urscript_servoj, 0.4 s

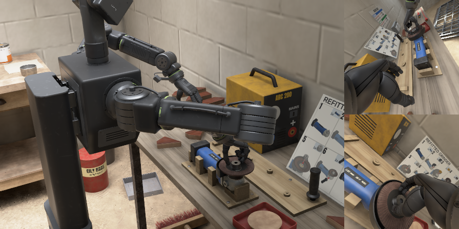R joints 92 51 -118 136 32 -74 101, 422 -152 125, 0 1 -100, 100 -2 0, 36, tips 12 15 104, 20 64 105, 5 64 105, -9 34 56, -18 33 50. L joints 110 68 -125 122 95 -36 -12, 437 192 180, 0 0 -100, -50 87 0, 62, tips 13 -2 104, 17 -76 105, 3 -77 105, -10 -77 102, -23 -76 91. Torso joints 816. Base. Camera -284 -1181 856, 39 82 -41, 89 -45 -5
servoj([1.6006, 0.8983, -2.0642, 2.3724, 0.5502, -1.2898, 1.7665]) # right
rq_move(140) # right
set_thumb([0.012, 0.015, 0.104]) # right
set_index([0.020, 0.064, 0.105]) # right
set_middle([0.005, 0.064, 0.105]) # right
set_ring([-0.009, 0.034, 0.056]) # right
set_little([-0.018, 0.033, 0.050]) # right
servoj([1.9187, 1.1831, -2.1743, 2.1375, 1.6597, -0.6255, -0.2065]) # left
rq_move(59) # left
set_thumb([0.013, -0.002, 0.104]) # left
set_index([0.017, -0.076, 0.105]) # left
set_middle([0.003, -0.077, 0.105]) # left
set_ring([-0.010, -0.077, 0.102]) # left
set_little([-0.023, -0.076, 0.091]) # left
set_torso([0.816])
set_base([0.000, 0.000, 0.0000])

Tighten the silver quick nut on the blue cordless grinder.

servoj([1.6471, 0.9964, -2.0959, 2.3951, 0.5595, -1.1519, 1.5765]) # right
rq_move(139) # right
set_thumb([0.012, 0.014, 0.104]) # right
set_index([0.020, 0.064, 0.106]) # right
set_middle([0.006, 0.064, 0.105]) # right
set_little([-0.023, -0.078, 0.090]) # left
set_base([0.000, 0.000, -0.0002])
